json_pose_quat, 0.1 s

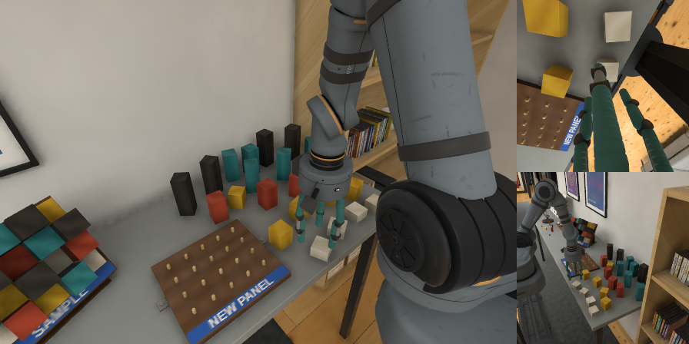R 349 41 77, 1 1 -100, -43 -90 -1, 63. Base. Camera 89 398 557, 65 -49 -57, -63 -77 -5
{"arm": {"position": [0.349, 0.041, 0.077], "rotation": [0.005, -0.976, 0.218, -0.002], "gripper": 0.063}, "base": [0.000, 0.000, 0.000]}

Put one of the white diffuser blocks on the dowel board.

{"arm": {"position": [0.346, 0.031, 0.072], "rotation": [-0.002, -0.977, 0.211, -0.001]}}
